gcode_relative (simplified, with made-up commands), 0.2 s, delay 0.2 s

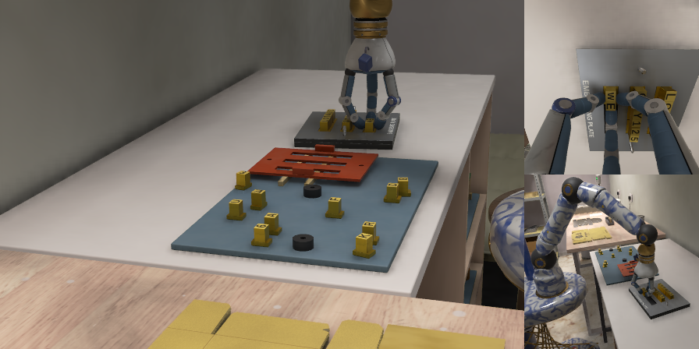R 464 -225 32, -1 5 -100, 92 -39 -3, 17, tips 0 -19 146, 15 8 146, -13 7 145. Base. Camera 165 1185 395, 32 -90 -31, -94 -33 -3

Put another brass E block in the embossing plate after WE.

G91 G1 X-0.1 Y0.0 Z8.0 A0.0 B0.0 C0.0 S21.1
M100 (thumb) 0.0 0.1 1.0
M100 (index) 0.7 1.1 -0.2
